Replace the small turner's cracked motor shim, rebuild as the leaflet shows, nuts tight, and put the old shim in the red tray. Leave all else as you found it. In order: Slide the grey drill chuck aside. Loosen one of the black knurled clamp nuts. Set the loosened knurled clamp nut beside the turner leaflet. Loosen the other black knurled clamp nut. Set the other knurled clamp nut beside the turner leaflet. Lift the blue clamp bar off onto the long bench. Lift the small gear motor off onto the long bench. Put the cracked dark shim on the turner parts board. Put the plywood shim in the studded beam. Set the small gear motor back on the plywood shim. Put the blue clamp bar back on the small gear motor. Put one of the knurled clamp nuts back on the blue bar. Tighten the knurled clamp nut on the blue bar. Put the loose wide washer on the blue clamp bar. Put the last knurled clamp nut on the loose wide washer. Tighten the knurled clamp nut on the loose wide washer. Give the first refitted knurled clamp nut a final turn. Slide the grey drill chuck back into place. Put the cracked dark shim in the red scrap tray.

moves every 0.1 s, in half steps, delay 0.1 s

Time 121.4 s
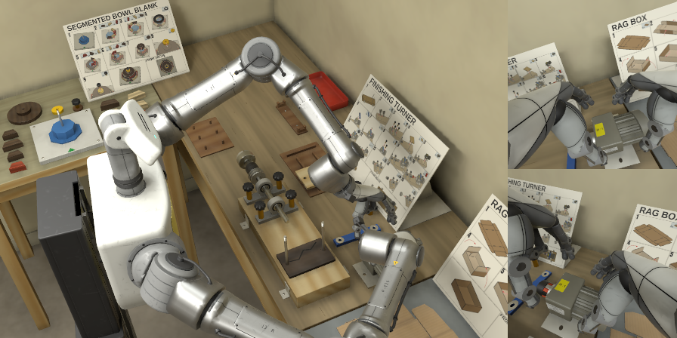C542 R560842541483591537591501541089t510498634i525603636m506604635r488604631e515798431 L551832559513596474419494441094t510504633i526394636m507394635r489456571e483732614

R491452495496494500500 L475450499503464514500t500503500i500497500m500497500
R491450492496496500500 L473454498503464514500t500501500i500499500m500499500
R491448492496496500500 L467462496504464512500t500502500i500498500m500497500
R491448492496494500500 L463468496504462512500m500498500
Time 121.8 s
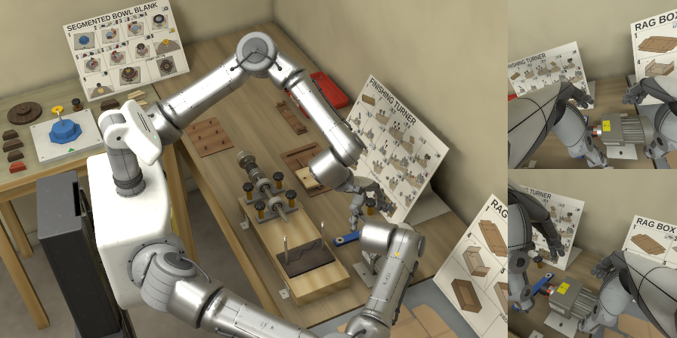C542 R559832540482592533590502544089t510498634i525603636m506604635r488604631e515792429 L546823558510597479438490422099t509506633i526391636m507392635r489456571e481726609

R491446492496494500500 L455478496505462510500t500502500i500498500m500498500
R490448489494494499500 L451486496505462510500
R487450487494494499500 L447492495505462510500t500501500m500499500
R484454483494494501500 L442496495506462509500t500501500m500498500e504494463
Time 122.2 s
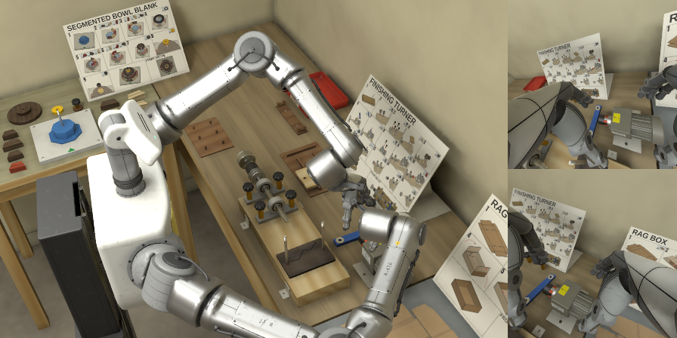C542 R558823537481594530588502548089t510498634i525603636m506604635r488604631e516785428 L538820558509598484459489409103t509508633i526389635m507390635r489456571e481723603

R482456480494494501500 L442500495506462509500i500499500m500499500e506496464
R480460476494494499500 L442500495506464509500m500499500
R477466472494494499500 L442498495505462510500
R476476471494492501500 L441500497505462510500t500501500m500499500
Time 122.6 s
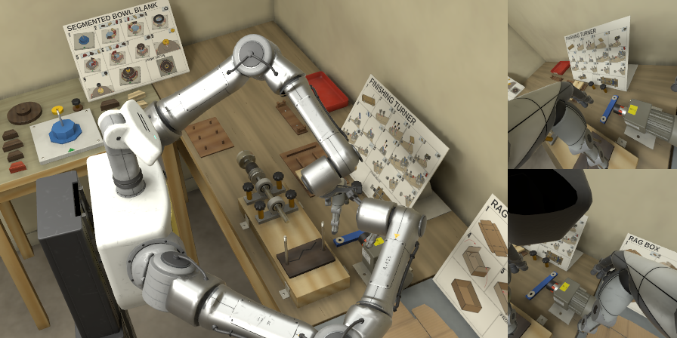C542 R554814532481595525586504551089t510498634i525603636m506604635r488604631e514780425 L526820557507599491485492401104t509509633i526390636m507388636r489456571e482722597

R473486464494494501500 L442500495505462510500
R470492461494494501500 L444502496506462509500i500498499
R468494460496494500500 L445510494506462509500
R468494460494494501500 L448518496507462507500
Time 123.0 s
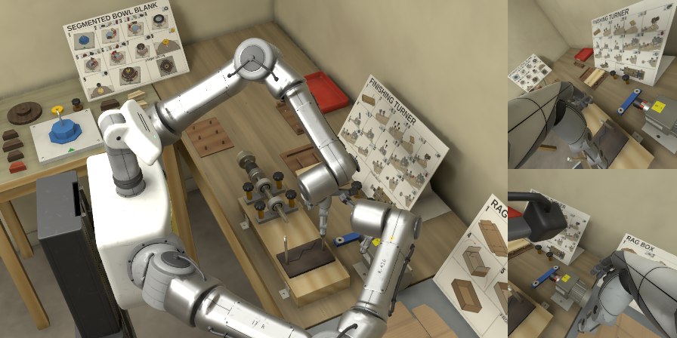C542 R549812524479596521584506555089t510498634i525603636m506604635r488604631e510778418 L515820556503600496513496401104t509510633i525391636m507388636r489456571e483723594

R470496458494494501500 L457526497507464507500
R470498461494494501500 L466534498506468506500e518530483
R470500461494494501500 L475544499503478502500
R470498458494494501500 L483554501502490501500
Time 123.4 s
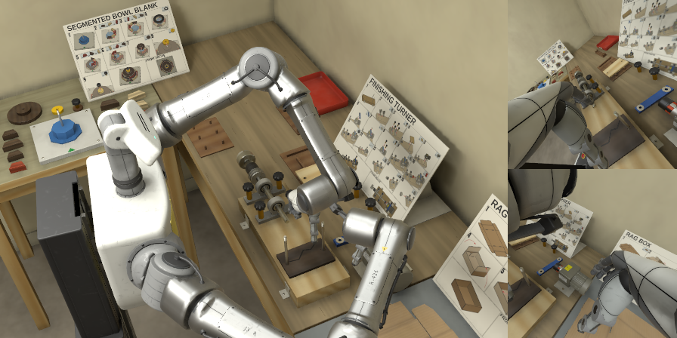C542 R542812514478596516581509558089t510498634i525603636m506604635r488604631e504775410 L506828555500600502538502408104t509510633i525392636m507388636r489456571e486728590

R468496460494494501500 L489560503
R468498460494494501500 L494560501
R468498460494494501500 L497562501
R470498461497494501500 L499564502
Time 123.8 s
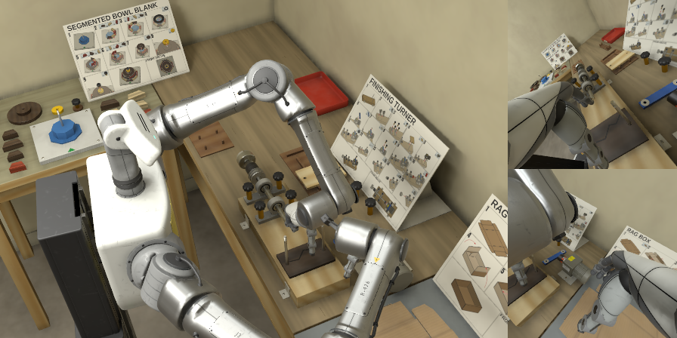C542 R536811506477597513579511561089t510498634i525603636m506604635r488604631e497773403 L505840555499600502539502408104t509510633i525392636m507388636r489456571e490737588

R472498462497496501500 L497562501
R471498463494496501500 L497560501
R473498464494494501500 L496554502e511538486
R475498468 L498544503
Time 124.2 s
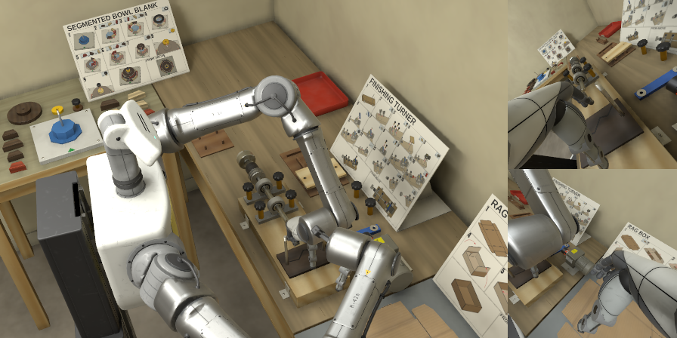C542 R531811498477597509577513563089t510498634i525603636m506604635r488604631e490769397 L505853555499600502539502408104t509510633i525392636m507388636r489456571e493746586

R479498473497496501500 L497528501
R484498481 L497516501
R486498484497498501500 L496510502
R487498487497498501500 L498514503t500497501i500497499m500502500e505524510
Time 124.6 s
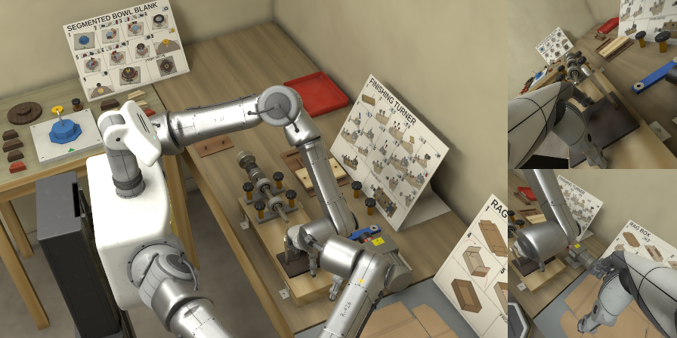C542 R527811491476597507575514565089t510498634i525603636m506604635r488604631e485767393 L505858555499600503539503408104t509511633i525392636m507388635r489456571e494749584

Lt500493502m499503501
R497498501 Lt500483504i500502501m499508502r500500498
Lt501472504i500508502m499514502r500500497
R500498500 Lt501463503i500513502m500518501r500500497
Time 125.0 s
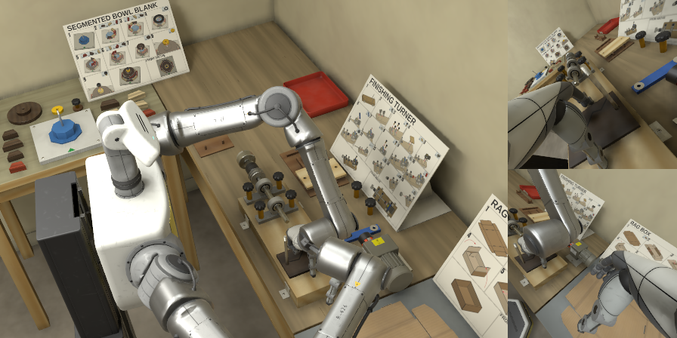C542 R526811490476597506574514565089t510498634i525603636m506604635r488604631e484767393 L505858555499600503539503408102t509509633i525393636m507388635r489456570e494751586

Lt501465502m500519501r500500497
Lt501468500i499510501m500514500r500500497
Lt501469499i499511501m500512500r500500497
Lt501468498r500500497
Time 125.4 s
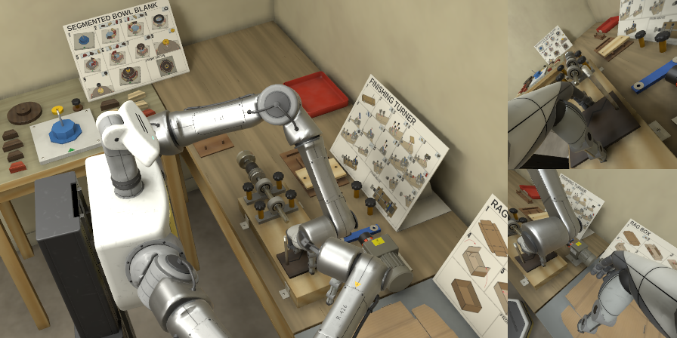C542 R526811490476597506574514565089t510498634i525603636m506604635r488604631e484767393 L505858555500600501539501408086t510500635i525398637m507397635r489456566e494750587

Lt501468499i499512501r500499497
L498518503t501468498m500513500r500499497
Lt501468498i499513501
Lt501468498r500499498
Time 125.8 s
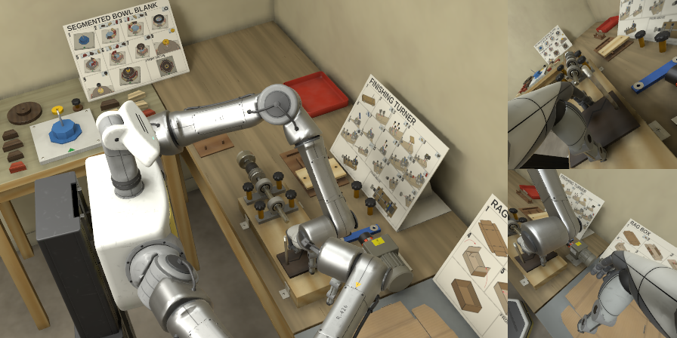C542 R526811490476597506574514565089t510498634i525603636m506604635r488604631e484767393 L505858555500600501539501408085t510499635i525398637m507398635r489455562e494750587

Lt501467498i499514500m499514500
Lt501467498r499499499
Lt502466498m500515500r499499499
Lt502466498i499515501
R501500503 Lt502465498m500515500
Lt502465498
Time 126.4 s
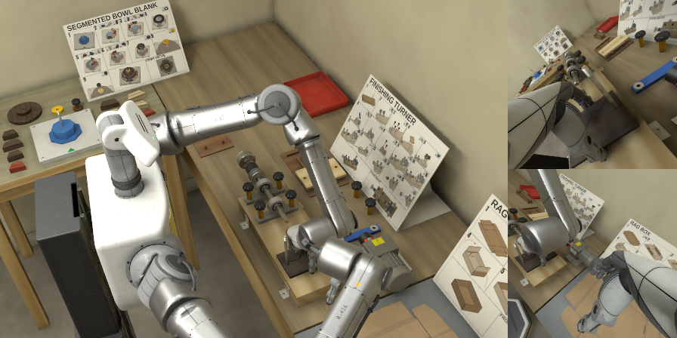C542 R526811490476597506574514565089t510498634i525603636m506604635r488604631e484767393 L505858555500600501539501408085t510499634i525398636m507398635r488454560e494750587

R500500504 Lt502465498
Lt502465498
Lt502466498
Lt502466498
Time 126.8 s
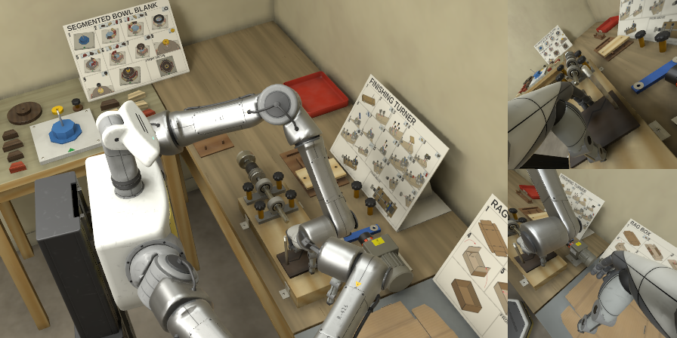C542 R526812491476597506574514565089t510498634i525603636m506604635r488604631e484767393 L505858555500600501539501408085t510499634i525398636m507398635r488454560e494750587

L498514503t502465498
L498510503t502465498
L498506503t502466498
R499498502 L498500503t502466498
L496498502t502466498
L493498500t502466498
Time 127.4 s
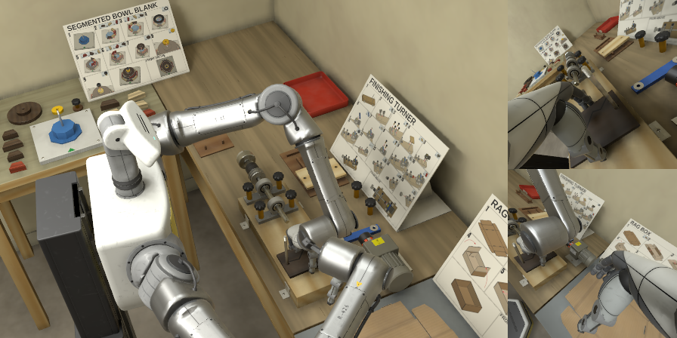C542 R526812491476597506574515565089t510498634i525603636m506604635r488604631e484767393 L505858555499600501539501408084t510499634i525399636m507398635r488454560e494750587

L491494499t502466497m499515499
L492488498t502466497
L494484499t502467497m499516499
L494480499t502467498
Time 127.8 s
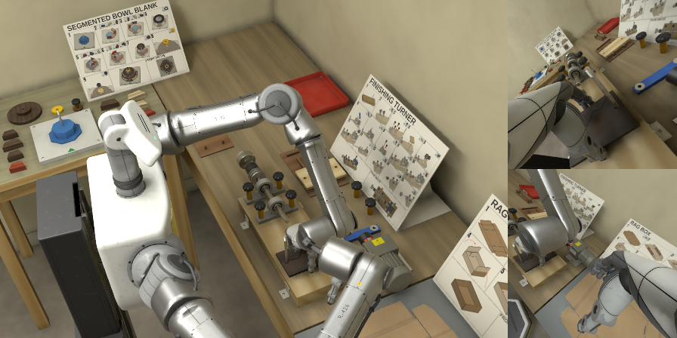C542 R526812491476597506574515565089t510498634i525603636m506604635r488604631e484767393 L505856555499600502539502408084t511498634i526398636m507398635r488454560e494749587

L493482500t502467498
Lt502467498
L496494500t502467498
Lt502467498
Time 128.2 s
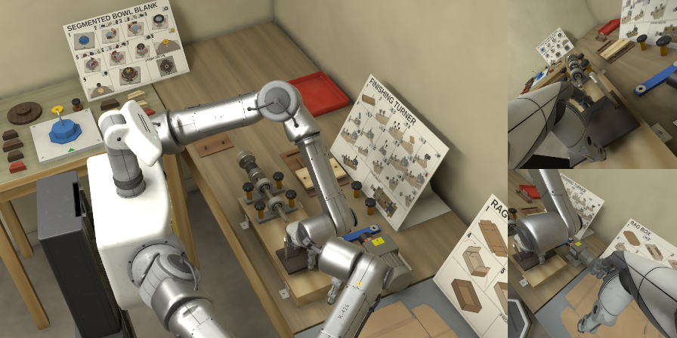C542 R526812491476597506574515565089t510498634i525603636m506604635r488604631e484767393 L505854555499600502539502408084t511498634i526398636m507398635r488454560e493747587

Lt502467498
L496488500t502467498
L496472500t502467498
L494456499t502467498
L494448499t502467498
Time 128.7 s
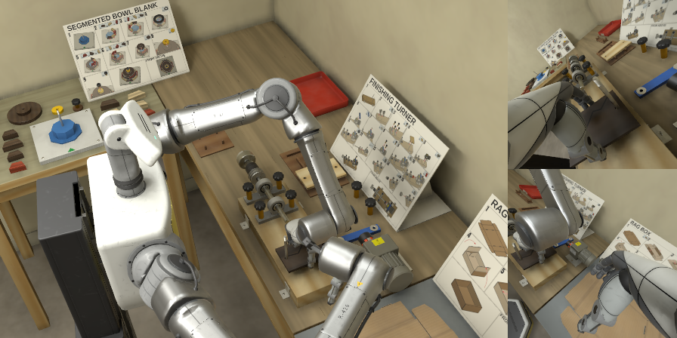C542 R526812491476597506574515565089t510498634i525603636m506604635r488604631e484767393 L505848555499600502539502408084t511498634i526398636m507398635r488454560e492744588

L494446501t502467498
L496444500t502467498
L496444500499500502500t502467498
L496446500498500503500t502467498
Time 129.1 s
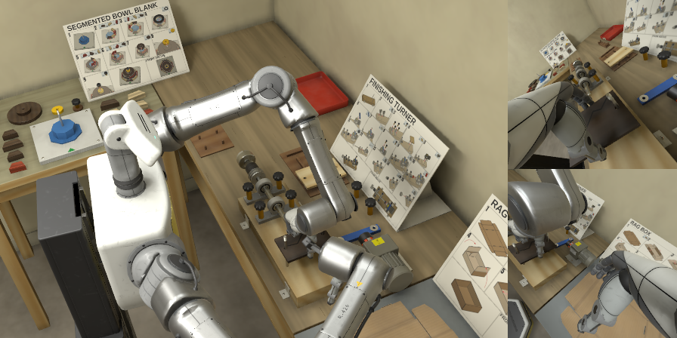C542 R526812491476597506574515565089t510498634i525603636m506604635r488604631e484767393 L505838555499600501539502408084t511498634i526398636m507398635r488454560e490737590

L497448501497500505500t502467498
L497448501498500508500t502467498
L497446501t502467498e489474507
L497446501t502467498e485468505
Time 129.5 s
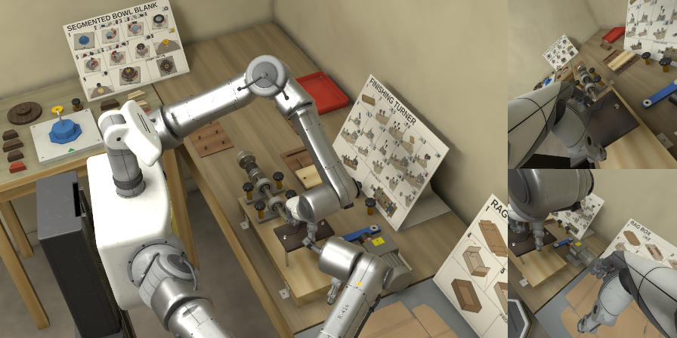C542 R526812491476597506574515565089t510498634i525603636m506604635r488604631e484766393 L505829555495600500539502408084t511498634i526398636m507398635r488454560e487731593

L498446508t502467498e484468511
L498446522t502467498e481470523
L499458548t502467498e479474541
L500484580499500502500t502467498e481486561
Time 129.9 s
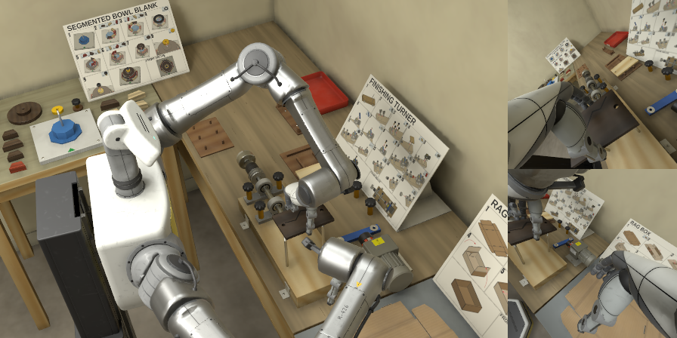C542 R526812490476597506574514565089t510498634i525603636m506604635r488604631e484767393 L505818561495600500539502408084t511498634i525398636m507398635r488454560e483724598

L501504602t502467498
L501510609t502467498
L500510608t502467498
L499508605t502467498
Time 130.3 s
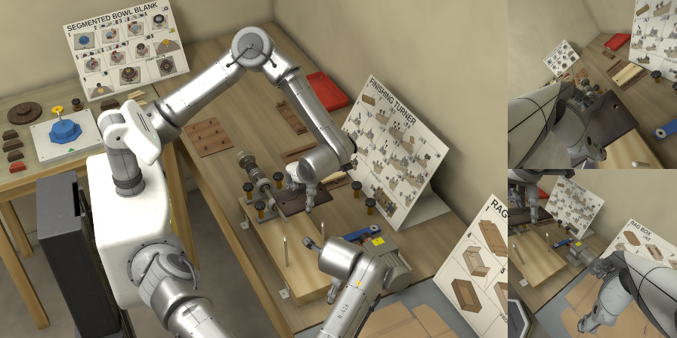C542 R526812491476597506574515565089t510498634i525603636m506604635r488604631e484766393 L506820581494600499539501408084t511498634i525398636m507398635r488454560e478724615

L499510605t502467498e470502564
L501510606t502467498
L501508606t502467498
L501508606t502467498
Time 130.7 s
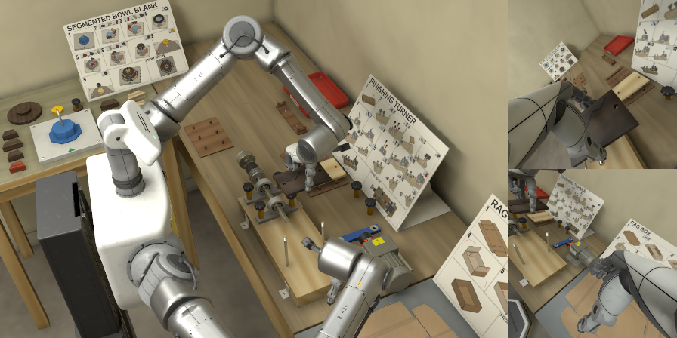C542 R526812491476597506574514565089t510498634i525603636m506604635r488604631e484766393 L506822603494600499539501408084t511498634i525398636m507398635r488454560e471724630

L500510608t502467498
L501510606t502467498e466510552
L501510606t502467498e466510547
L501508606t502467498m500516499
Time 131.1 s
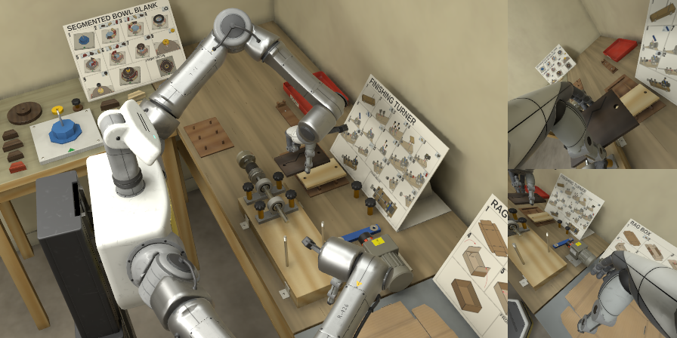C542 R526812491476597506574515565089t510498634i525603636m506604635r488604631e484766393 L507825628494600499539501408084t511498634i525398636m507398635r488454560e463726642

L501508606t502467498e463530557
L501510606t502467498e464534555
L502514607t502466498e468530544
L502522604t502466498e476524532
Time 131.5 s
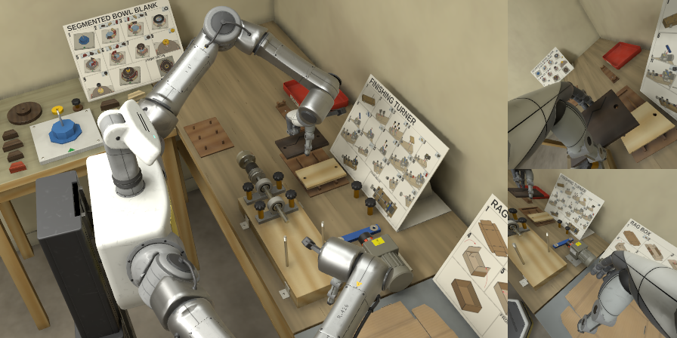C542 R526812491476597506574515565089t510498634i525603636m506604635r488604631e483766393 L508828650494600499539501408084t511498634i526398636m507398635r488454560e454732653

L500534599501500498500t502467498e480540537
L501544590499500497500t502467498e483552539
L501558583497500498500t502466498
L501570575495500497500t502466498
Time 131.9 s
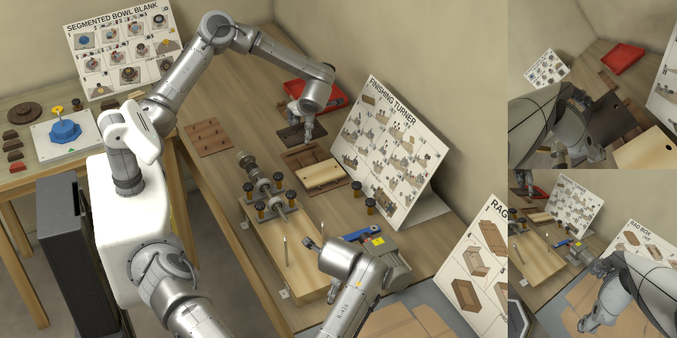C542 R526812491476597506574515565089t510498634i525603636m506604635r488604631e484766393 L509837667494600497539500408084t511498634i526398636m507398635r488454560e450741661

L500574566495500497500t502466498
L501574557495500497500t502466498
L500570542t502466498
L500566523t502466498
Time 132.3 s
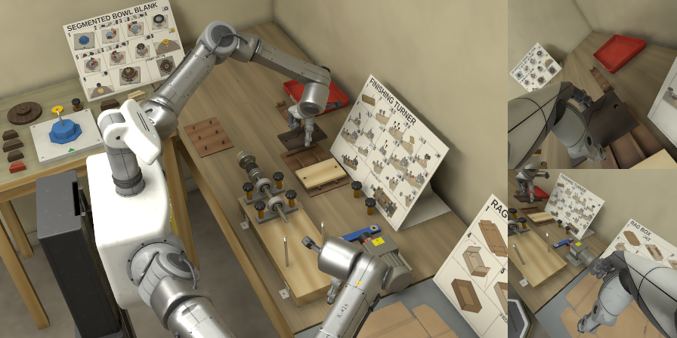C542 R526812491476597506574515565089t510498634i525603636m506604635r488604631e483766393 L509854679494600493539496408084t511498634i526398636m507398635r488454560e451751664

L500556507t502466498
L500542500t502466498
L499532497t502466498
L497528498t502466498
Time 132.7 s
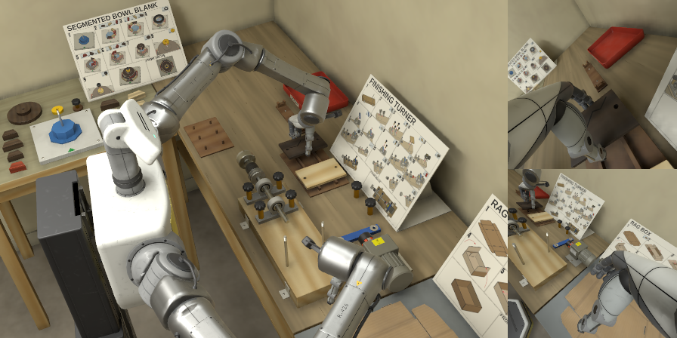C542 R526812491476597506574515565089t510498634i525603636m506604635r488604631e484766393 L509863680495600493539496408084t511498634i526398636m507398635r488454560e454757664

L498520499t502466498
L498510499t502466498
Lt502466498
Lt502466498
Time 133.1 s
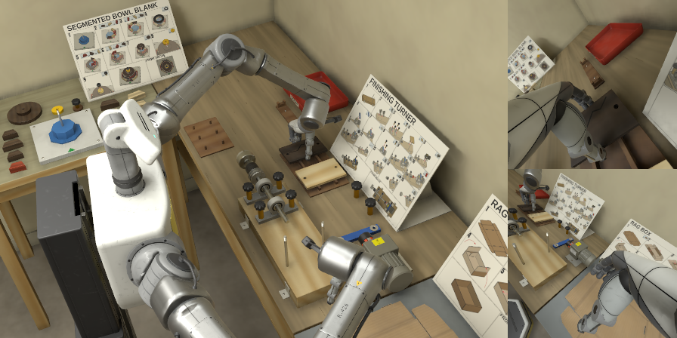C542 R526812491476597506574515565089t510498634i525603636m506604635r488604631e484766393 L509866680495600494539496408084t511498634i526398636m507398635r488454560e454759664

Lt502466498
Lt502466498
Lt502466498
L500498500t502466498
L501496498t502466498
Lt502466498
Lt502466498
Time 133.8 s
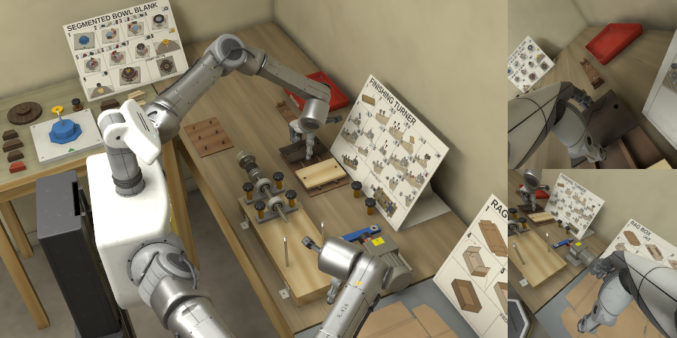C542 R526812491476597506574515565089t510498634i525603636m506604635r488604631e484766393 L510865680495600494539496408084t511498634i526398636m507398635r488454560e455759663

Lt502466498
Lt501474500i499512501m499512500
Lt500491500i500504500m500504500
Lt500501500i500499500m500499500
hold
Li500499500m500499500
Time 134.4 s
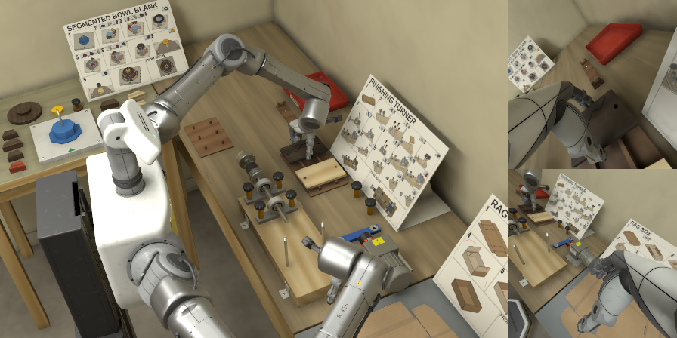C542 R526812491476597506574515565089t510498634i525603636m506604635r488604631e484766393 L510865680495600494539496408088t510501634i526396636m507396635r488454560e455759663

Lt500500501
Lt500502500i500497500m500497500
Lt499508499i500494499m500494500r500501503
Lt499507499i500494499m500494500r500501506
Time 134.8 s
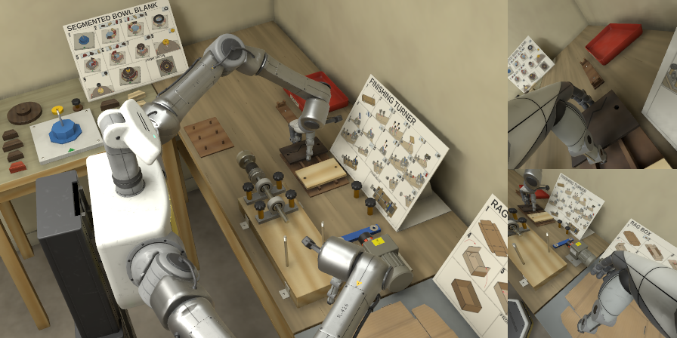C542 R526812491476597506574515565089t510498634i525603636m506604635r488604631e484766393 L510865680495600494539496408092t510502634i526394636m507394635r488454560e455759663

L497486501i500496499
L497472501i500498500r501501506
L498460499i500500501r501501505
L497454498m499500500r500501504
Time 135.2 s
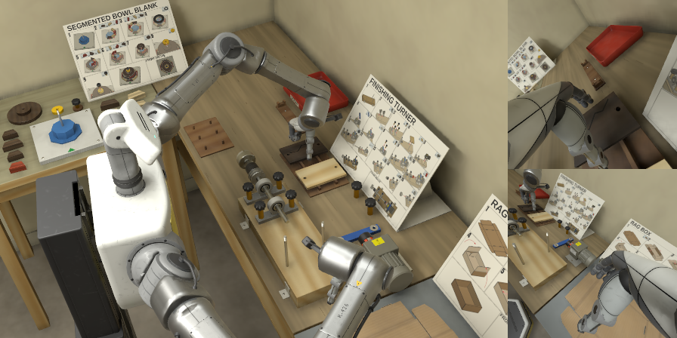C542 R526812491476597506574515565089t510498634i525603636m506604635r488604631e484766393 L509862680495600494539496408104t509509633i526388635m507389635r489455568e453756664

L498458499
L498470499r500501501
L498484499
Lr500500501
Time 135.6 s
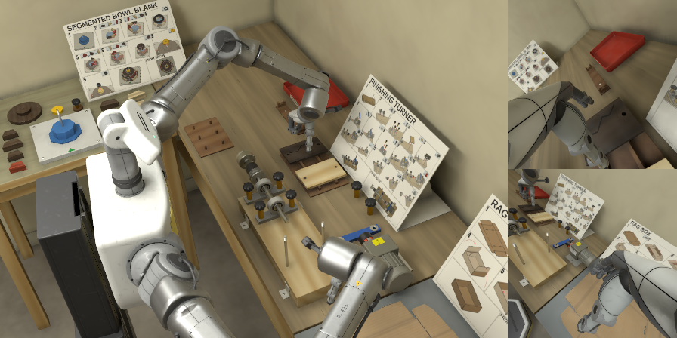C542 R526812491476597506574515565089t510498634i525603636m506604635r488604631e484766393 L510854679495600494539496408102t509508633i526391636m507389635r489457571e451753664

hold
hold
L508498479501500498500i500497499m500499500e520498486
L518498455504500498500t500501500
L531498427507500497500t500502500i500496499m500498500
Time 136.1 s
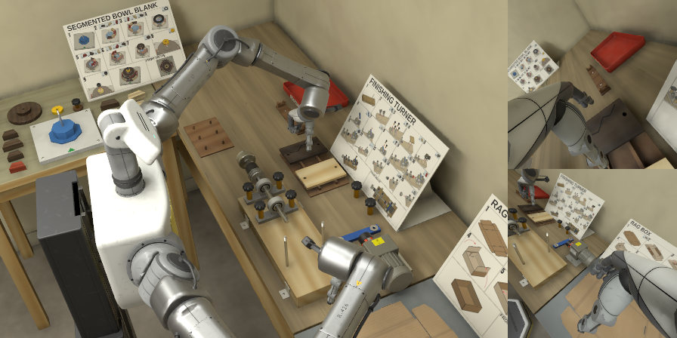C542 R526811491476597506574515565089t510498634i525603636m506604635r488604631e484766393 L511855677496600494539496408103t509509633i526391636m507389635r489456572e454752662

L538498411507500497500
L542498404507500497500
L540498407507498497500
L532500426507500497500
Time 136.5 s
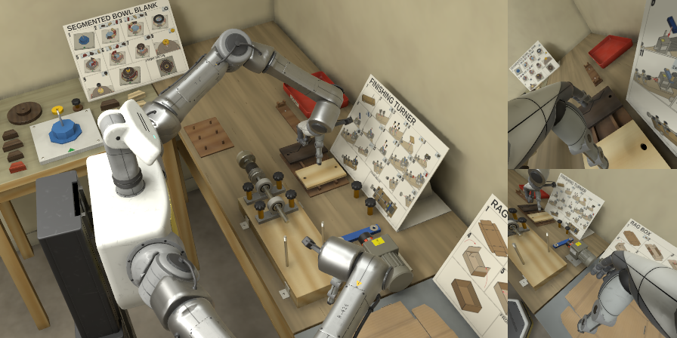C542 R526812491476597506574515565089t510498634i525603636m506604635r488604631e484766393 L519854659498600499539500408104t509510633i526388635m507387635r489456572e465753653

L520500449504500498500
L508498475
hold
hold
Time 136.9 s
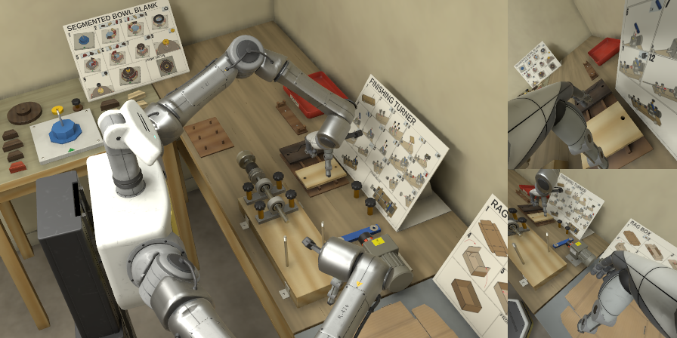C542 R526812491476597506574515565089t510498634i525603636m506604635r488604631e484766393 L523854649499600502539502408104t509510633i526387635m507387635r489456572e469753649

L499500502
L499502502
L500514500
L500528500
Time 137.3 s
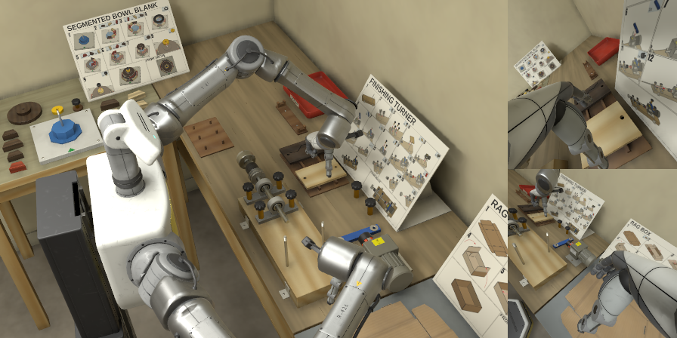C542 R526812491476597506574515565089t510498634i525603636m506604635r488604631e483766393 L523855650499600502539502408104t509510633i526387635m507387635r489456572e469754649

L499538502
L499538502e516526489
L499534502
L497528501
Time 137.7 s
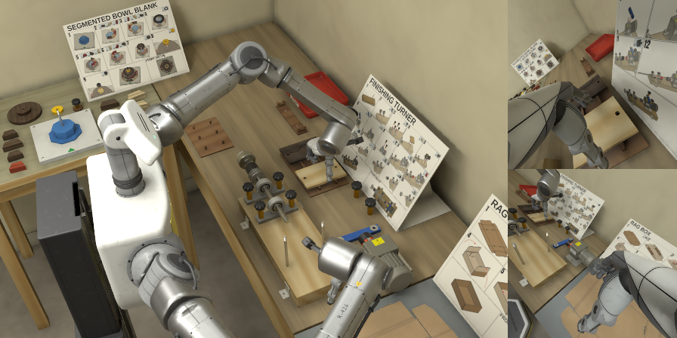C542 R526812491476597506574515565089t510498634i525603636m506604635r488604631e484766393 L524864650499600501539502408104t509510633i526387635m507387635r489456572e472759648

L496516500
hold
hold
Lt501496501i500503501m500502501
Lt501493501i500506501m500506501
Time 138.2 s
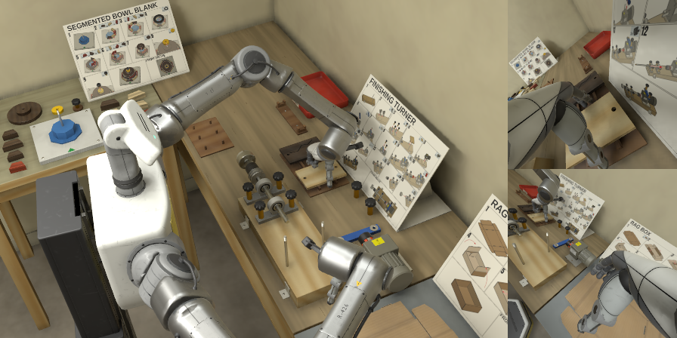C542 R526812491476597506574515565089t510498634i525603636m506604635r488604631e483766393 L524866650499600502539502408104t509510633i526388635m507387635r489456572e472760648

Lm500505500
Lt501496500i500504500m500504500
Lt501497500i500503500m500504500
Lt501496500i500503500m500505500
